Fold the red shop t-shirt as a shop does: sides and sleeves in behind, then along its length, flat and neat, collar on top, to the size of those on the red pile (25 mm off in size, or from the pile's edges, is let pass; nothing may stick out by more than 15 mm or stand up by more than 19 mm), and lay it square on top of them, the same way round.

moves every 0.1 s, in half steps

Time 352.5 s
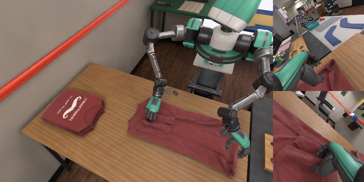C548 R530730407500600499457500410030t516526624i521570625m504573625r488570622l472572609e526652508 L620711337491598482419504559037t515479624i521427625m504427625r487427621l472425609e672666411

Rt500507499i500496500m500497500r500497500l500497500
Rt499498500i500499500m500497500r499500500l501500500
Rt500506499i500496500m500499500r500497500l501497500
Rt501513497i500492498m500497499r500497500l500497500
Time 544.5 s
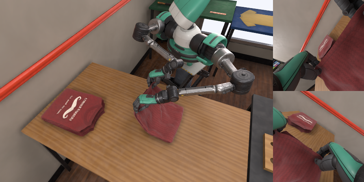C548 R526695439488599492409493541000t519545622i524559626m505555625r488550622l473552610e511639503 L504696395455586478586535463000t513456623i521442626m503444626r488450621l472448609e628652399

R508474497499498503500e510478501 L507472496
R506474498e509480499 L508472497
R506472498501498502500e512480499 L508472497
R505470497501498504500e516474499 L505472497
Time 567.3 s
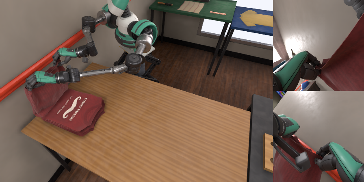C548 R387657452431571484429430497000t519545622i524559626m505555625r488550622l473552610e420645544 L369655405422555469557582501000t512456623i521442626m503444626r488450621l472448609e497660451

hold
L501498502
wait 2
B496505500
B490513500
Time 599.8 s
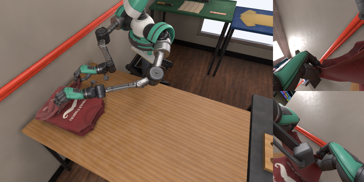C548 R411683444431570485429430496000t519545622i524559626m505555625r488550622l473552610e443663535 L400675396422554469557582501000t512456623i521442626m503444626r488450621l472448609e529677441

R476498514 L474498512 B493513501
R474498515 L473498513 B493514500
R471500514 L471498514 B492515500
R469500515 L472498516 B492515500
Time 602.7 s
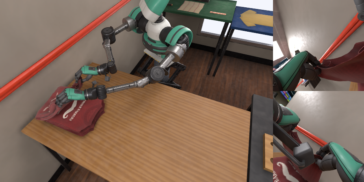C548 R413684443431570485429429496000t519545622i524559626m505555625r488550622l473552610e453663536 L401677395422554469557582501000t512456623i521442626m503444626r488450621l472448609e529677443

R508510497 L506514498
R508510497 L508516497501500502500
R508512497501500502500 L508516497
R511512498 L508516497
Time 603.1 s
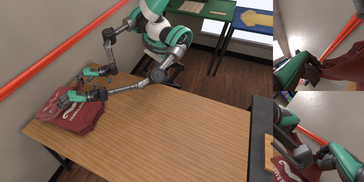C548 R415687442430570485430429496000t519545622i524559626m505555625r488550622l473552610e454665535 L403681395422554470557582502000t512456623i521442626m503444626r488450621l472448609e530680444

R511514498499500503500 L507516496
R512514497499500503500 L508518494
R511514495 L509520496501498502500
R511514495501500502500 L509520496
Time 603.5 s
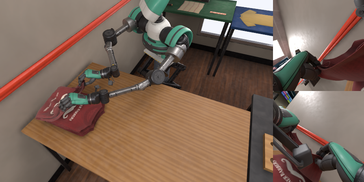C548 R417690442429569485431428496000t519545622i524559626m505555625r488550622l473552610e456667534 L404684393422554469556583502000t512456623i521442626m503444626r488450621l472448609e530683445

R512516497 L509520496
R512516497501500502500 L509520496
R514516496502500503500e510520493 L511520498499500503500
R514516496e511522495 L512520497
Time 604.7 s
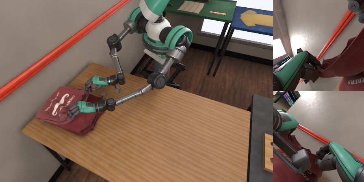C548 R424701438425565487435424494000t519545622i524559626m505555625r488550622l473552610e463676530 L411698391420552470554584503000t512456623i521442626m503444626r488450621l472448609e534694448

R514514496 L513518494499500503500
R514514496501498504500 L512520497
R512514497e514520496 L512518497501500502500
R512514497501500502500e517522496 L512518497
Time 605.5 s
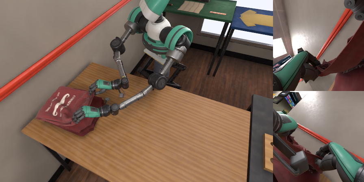C548 R429707437423562488438422493000t519545622i524559626m505555625r488550622l473552610e469681528 L416706389419551470552585503000t512456623i521442626m503444626r488450621l472448609e535698451

R509510496499500503500 L509512499
R509510496501500502500 L508510497
R509508496501500502500 L508510497
R509506499 L508508497
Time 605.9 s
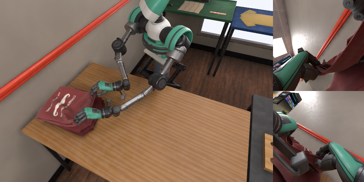C548 R431709436422561488439421493000t519545622i524559626m505555625r488550622l473552610e471682526 L417709388419551470552585504000t512456623i521442626m503444626r488450621l472448609e536699451

L504504499
hold
L500500500501500502500
L500500500
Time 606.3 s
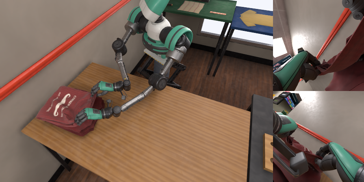C548 R432709436422561488439421493000t519545622i524559626m505555625r488550622l473552610e472683526 L418710388419550470552586504000t512456623i521442626m503444626r488450621l472448609e536699452

hold
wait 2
R502500499 L502500499
R505502497 L503500498
R508504497 L506502498
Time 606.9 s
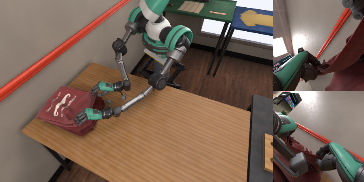C548 R432710435422561488439421493000t519545622i524559626m505555625r488550622l473552610e472683526 L418710388419550470551586504000t512456623i521442626m503444626r488450621l472448609e535699452

R511504498 L506504498
R511504498e509512499 L506504498498500501500
R509504496e512514499 L505502497
R509506496 L505506497
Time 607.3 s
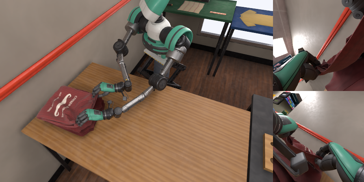C548 R434711435422561488439421492000t519545622i524559626m505555625r488550622l473552610e474685526 L419711387419550470551586503000t512456623i521442626m503444626r488450621l472448609e536700452

R511506495 L505504497
R511506495 L506506498
R509504496 L506504498
R508504497501500502500 L506504498
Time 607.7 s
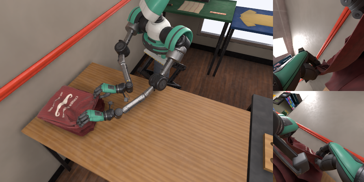C548 R436712434422561488439421493000t519545622i524559626m505555625r488550622l473552610e477685524 L420712387418550470551586503000t512456623i521442626m503444626r488450621l472448609e536701452

R508504497 L505504497
R509502496 L505504497
R508502497 L504502499
hold
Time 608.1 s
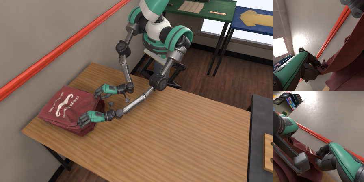C548 R437713433421560488440420492000t519545622i524559626m505555625r488550622l473552610e479685524 L421713386418550470551586503000t512456623i521442626m503444626r488450621l472448609e537701452

hold
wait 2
L500500500
hold
L500500500
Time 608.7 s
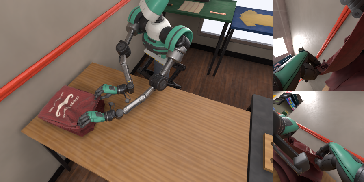C548 R437713433421560488440420492000t519545622i524559626m505555625r488550622l473552610e479686524 L421713386419550470551586503000t512456623i521442626m503444626r488450621l472448609e537701452

hold
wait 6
R501500502
R502500503
R503500505
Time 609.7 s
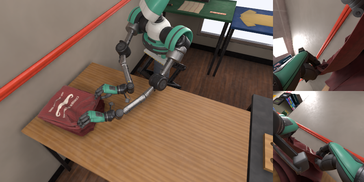C548 R437713433421560488440420492000t519545622i524559626m505555625r488550622l473552610e478686524 L421713386418550470551586503000t512456623i521442626m503444626r488450621l472448609e537701452

R506500506 L502500499
R504500507
R504500507
R504500507499498498500 L499498498499500498500
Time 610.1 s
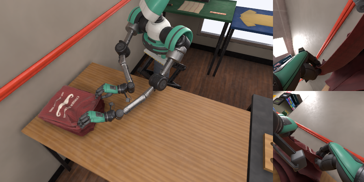C548 R438714435421561488440420492000t519545622i524559626m505555625r488550622l473552610e477686525 L421714386419550470551586503000t512456623i521442626m503444626r488450621l472448609e536701452

R504500507
R503500505
R505500504
L502500499
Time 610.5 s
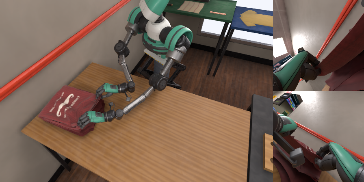C548 R439714436422561487439421492000t519545622i524559626m505555625r488550622l473552610e475687526 L421714385419550470552585503000t512456623i521442626m503444626r488450621l472448609e536700452

hold
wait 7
Rt501527485
Rt500518491i496484493m500496497r500504500l499504500 Lt504494498i500507497m501501498r500496500l500496500
Rt497498499i497497497m499505499r500507500l499507500 Lt503507500i500498498m501495499r500489501l500491500
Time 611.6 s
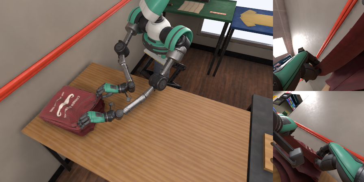C548 R439714436422561487439421492000t518546622i522560626m505555625r488552622l472554610e475687526 L421714385419550470552586503000t513456623i521442626m504443625r488447621l472446609e536700452

Rt497484502i498506499m499511500r500516500l500514500 L501498502t503516501i500493499m501491499r500484501l500485500
Rt497481503i499507500m500511501r500513500l499512500 Lt502517502i500492500m500491501r500489500
Rt498483502i500507500r500509500l501507500 Lm500494501r500494499l501492500
Rt499493501m500502500l501504500 Lt500504500m500498500
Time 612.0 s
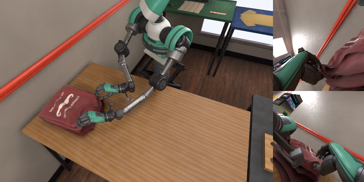C548 R439714436422561487439421492025t515526624i521566625m504567625r488566622l472567610e475687526 L421714385419550470552585503025t515473625i521434625m504434626r488434621l472432609e536700452

Rt500499500 Lr500499500
Ri500500501 Lt500499500
R500498500 L500498500
Ri500499500
R500496500500502500500 L500496500
hold
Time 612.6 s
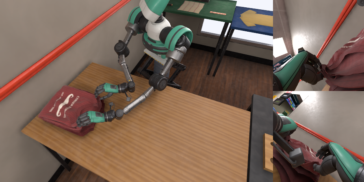C548 R439714436422561488439421492024t515527624i521566625m504566625r488567622l473569610e476687526 L421713385419550470552586503024t515473624i521434626m504434625r488433622l473431609e536700452

R502496499
L501496502501500502500
hold
R501496502
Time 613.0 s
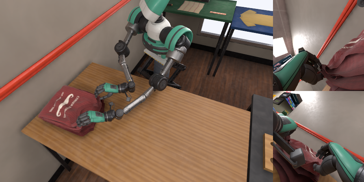C548 R439713435422561488439421492024t515527624i521566625m504566625r488567622l473569610e476687525 L421713386419550470551586503024t515473624i521434626m504434625r488433622l473431609e537700452

L500498500
hold
R500498500 L501496502
hold
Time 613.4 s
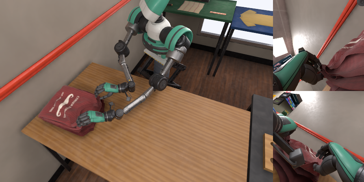C548 R439713436422561488439421492024t515527624i521566625m504566625r488567622l473569610e476686526 L421713386419550470551586503024t515473624i521434626m504434625r488433622l473431609e537701452

hold
hold
R503498498 L503500498
R508498497 L508498497
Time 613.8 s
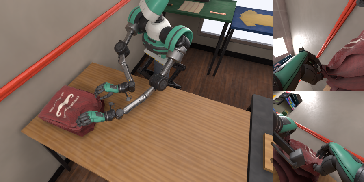C548 R439713435422561488439421492024t515527624i521566625m504566625r488567622l473569610e476686525 L422712385419550470551586503024t515473624i521434626m504434625r488433622l473431609e537701452

R511496498 L511496495
R512496497 L512496497
R511496495 L512496497
R511496495 L514496496502500499500
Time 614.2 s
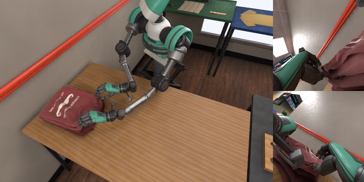C548 R441712434422561488439421492024t515527624i521566625m504566625r488567622l473569610e477686524 L424712385419550470551586503024t515473624i521434626m504434625r488433622l473431609e540702451

R514496496 L513496494
R516496495501500502500 L516496495e519504490
R516496495 L516496495e519504490
R514496496 L516496495
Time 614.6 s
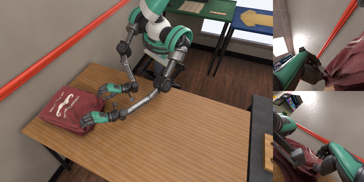C548 R445711433421561488440420492024t515527624i521566625m504566625r488567622l473569610e480686523 L427711383419550470552586504024t515473624i521434626m504434625r488433622l473431609e543703449

R514494496 L514496496
R514494496 L514496496
R512496497 L513496494
R512496497 L511496495
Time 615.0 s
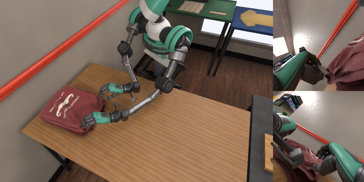C548 R447711432421561488440420492024t515527624i521566625m504566625r488567622l473569610e482685522 L430711382419550471552586504024t515473624i521434626m504434625r488433622l473431609e546704448

R509496496 L509496496
R508496497 L508496497
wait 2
R500500500
hold
Rt500497500i500503500m500503500r500503500l500503500 L503498501t500503500i500497500m500497500r500497500l500497500
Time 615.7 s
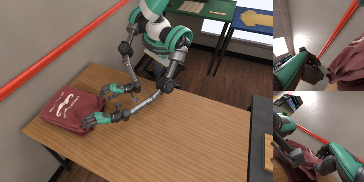C548 R449710432421561488440420492024t515527624i521566625m504566625r488567622l473569610e483685521 L431710382419550471552586504024t515473624i521434626m504434625r488433622l473431609e548704447

R501492502501500497500t500492500i500509500m500509500r500509500l500509500 L512488499499500498500t500509500i500492500m500492500r500492500l500492500
R501482504502498496500t500487500i500514500m500514500r500511500l500514500 L518476498498502494500t500514500i500487500m500487500r500489500l500488500
R501474504501496494500t500484500i500516500m500516500r500513500l500516499 L525468498497502492500t500516500i500484500m500484500r500484500l500484500
R501472504503496493500t500482500i500517500m500517500r500515500l500512499 L528464498499502491500t500517500i500483500m500483500r500483500l500484498
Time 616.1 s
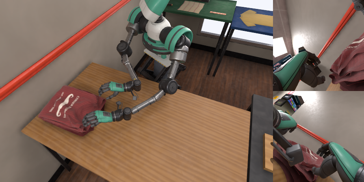C548 R449707432423563488438422490051t515514625i521580625m504581625r488579622l473583610e480684522 L434706381420553471554584503051t515486625i521420626m504420625r488421622l473417610e553703444

R500470507503496493500t500482500i500517500m500517500r500517500l500511497 L532462501499504491500t500518500i500483500m500483500r500483500l500486496
R500468507503494493500t500482499i500514500m500517500r500520500l500511496 L533456500499504491500t500516500i500486500m500483500r500486499l500487494e559456451
R498468508504492492500t501485498i500514499m500515500r500517500l500512495e466484513 L536456500499504488500t500515498i500486498m500485500r500488500l499488494e562442449
R498468508503492491500m500509500e466482513 L539452501498504487500r500492500
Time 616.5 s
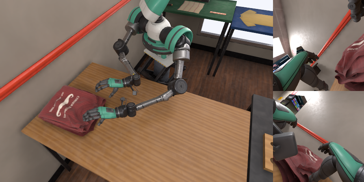C548 R449701434427567486435426486096t515491624i521601625m504602626r487603622l472599605e473682525 L441698381424558472560580501094t515507624i521399625m504398625r487400622l472399604e566695434

R499466510503492491500l499506497 L540448502498502487500r500494500
R499468510503490491500t500499500 L541450504500502486500i500498500r500496500l500499500
R499468510503490491500l500502499e467480515 L543446503499502484500
R497468509505488489500e464468514 L545446503499502484500
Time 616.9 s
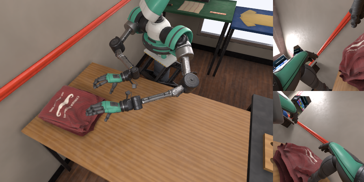C548 R449695435433572483431431479096t515487623i521606624m504606626r487607622l472604602e466679528 L450688382430565472568573499096t515512623i521394624m504394625r487393622l472395602e578678426

R497468509506488491500e462462518 L547446505501502483500
R495468511505486489500e463460520 L548446507501502483500
R494470513505486489500e462462525 L548446507500502481500
R492470513505484489500e464470529 L546444508500500481500
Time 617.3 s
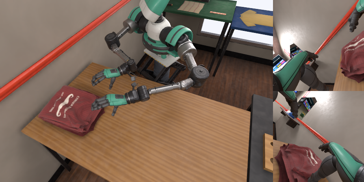C548 R448688438440578480429437469096t515488623i521606624m504606625r487607622l472605602e458671532 L461677383438573472576564498096t515512623i521394624m504394625r487393622l472396602e587665425

R492474513505482489500e467484529 L546448508500500481500
R490474514504482488500e467490534 L544448509501502483500
R490474514504482488500 L544448509502502482500
R489474512505482489500 L543448510501500480500
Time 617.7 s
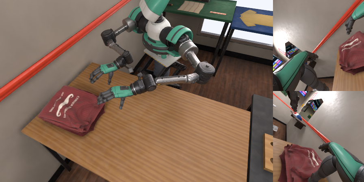C548 R447683440450583475429444458096t515488623i521606624m504606625r487607622l472605602e452668539 L471667385448581473584554498096t515512623i521394624m504394625r487393622l472396602e592659425

R487478513503482491500 L543450510500500481500
R487482513503482491500 L541454511501500483500
R487484513503482491500 L538458511501500483500
R489484512503484491500 L535458510501500483500
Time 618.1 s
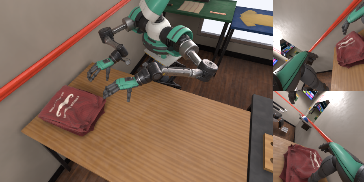C548 R445679443459587472431450447096t515488623i521606624m504606625r487607622l472605602e446667546 L480658387459587473591542499096t515512623i521394624m504394625r487393622l472396602e594655426

R488486510504484492500 L533462510502500484500
R488488510504484492500 L531466511501500487500
R489490509503486493500 L527470508501500487500
R493492507501488494500 L523474509499500488500
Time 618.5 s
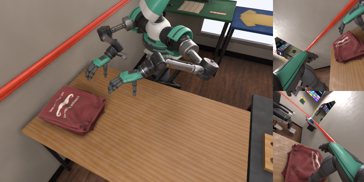C548 R443677445467590470435455438096t515488623i521606624m504606625r487607622l472605602e443667551 L487651390468591474594533499096t515512623i521394624m504394625r487393622l472396602e594653426

R496494505 L513486506500500493500
L504494502
hold
R500500500500500500500
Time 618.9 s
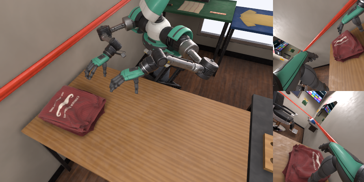C548 R443676445469590469437456436096t515488623i521606624m504606625r487607622l472605602e443667553 L488649390471592474595530499096t515512623i521394624m504394625r487393622l472396602e593652426

hold
R498498501t511507502i500505498m500502500
Rt542533499i502515493m500511498r499506498l499501499
Rt558563483i504528482m500522495r498513495l497504497
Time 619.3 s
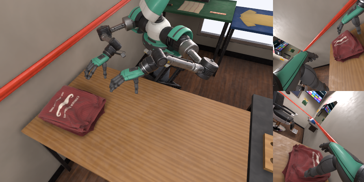C548 R442676445469590469437456436093t545507625i522617619m504614625r487610621l472604602e442667553 L488649390471592474595530499096t515512623i521394624m504394625r487393622l472396602e593652426

Rt543584463i504527481m501534486r497528485l492511492
Rt500584453i503521481m501531483r496528481l490518484
Rt479555467m500521484l492513488
Ri501506492m500509491r498509492
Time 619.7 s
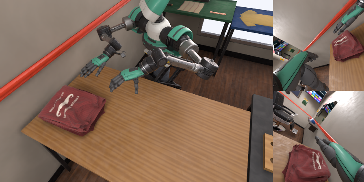C548 R442676445469590469437456436030t562600576i526640601m504650606r483640602l462618591e442667553 L488649390471592474595530499096t515512623i521394624m504394625r487393622l472396602e593652426

Ri501503495m500505494r499506494l497503496
Rt496502500l498503496
Ri500499500r500501498
Rl499504495
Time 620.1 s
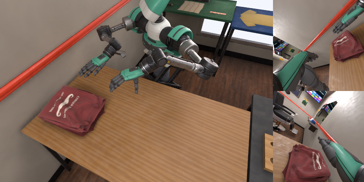C548 R442676445469590469437456436028t556604575i526639602m504653602r482645598l461619590e442667553 L488649390471592474595530499096t515512623i521394624m504394625r487393622l472396602e593652426

Rt499500499i500503496
Rt501500499i501505494
Rt500500499
R500500500
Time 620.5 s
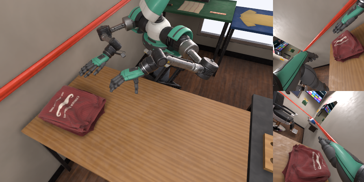C548 R442676445469590469437456436028t556604574i527641601m504653602r482644597l460620589e442667553 L488649390471592474595530499096t515512623i521394624m504394625r487393622l472396602e593652426

R499508503502498496500
R497516507506496494500
R494522509509494492500
R494526509511492491500e495500511
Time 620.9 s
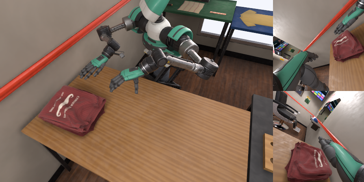C548 R442680446474593472437462432028t555604574i527641600m504653602r482644597l460620588e442668554 L488649390471592474595530499096t515512623i521394624m504394625r487393622l472396602e593652426

R494530509511492491500
R494532509511492491500
R495534511512492490500
R495538511512494490500
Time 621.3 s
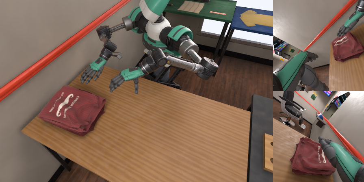C548 R441687449483596479439473426028t555604574i527641600m504653602r482644597l460620588e441669556 L488649390471592474595530499096t515512623i521394624m504394625r487393622l472396602e593652426

R494540509511494491500
R494540509511492491500
R495542511512492492500
R497542509510494493500
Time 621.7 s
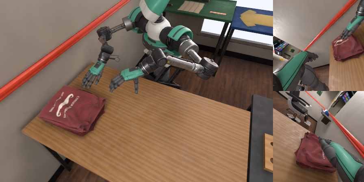C548 R440696451489599487441483421028t555604574i527641600m504653602r482644597l460621588e441672558 L488649390471592474595530499096t515512623i521394624m504394625r487393622l472396602e593652426

R496544508507496493500i500499500
R497544507506496494500e500510507
R497544507507496496500i500503496
R499542506505498497500
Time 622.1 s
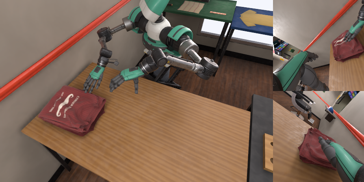C548 R439706452494599491443489419027t555604574i526639602m504653602r482645597l460621588e441674559 L488649390471592474595530499096t515512623i521394624m504394625r487393622l472396602e593652426

R502542506
R501540504
R502536503500498500500
R501536504
